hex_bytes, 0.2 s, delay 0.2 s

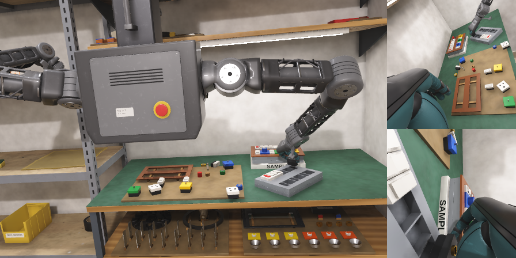R 403 463 1364, 51 74 44, -64 -1 77, 25, tips 15 19 124, 15 74 125, 7 45 62, -10 43 56. L -488 119 1311, -1 100 1, -92 0 -40, 96, tips 15 12 123, 21 -106 124, 4 -106 125, -13 -107 122. Base. Camera 538, -2 21 98, 100 8 0

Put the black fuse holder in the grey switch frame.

8287F482D8038187FDE55800800800800800800800800800800800800800800800800800800000800800800800800800800800800800800800800800800
